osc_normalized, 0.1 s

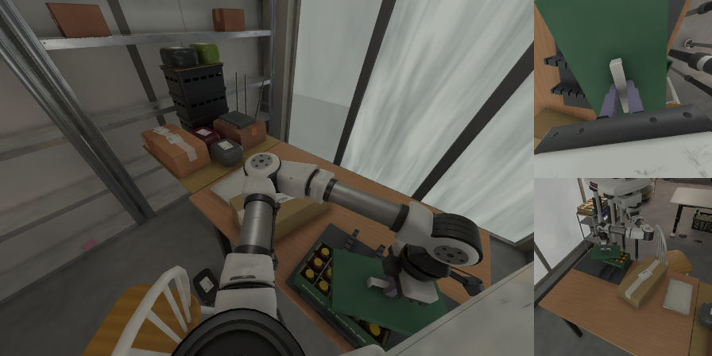R 287 -365 177, 0 0 -100, -79 61 0, 15. Base. Head -21 41. Camera 249 -29 668, 70 -26 -66, -35 -94 0

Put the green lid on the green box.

[0.056, 0.059, -0.003, 0.005, -0.002, -0.117, 0.84, 0.000, 0.000, 0.000, 0.000, 0.000]
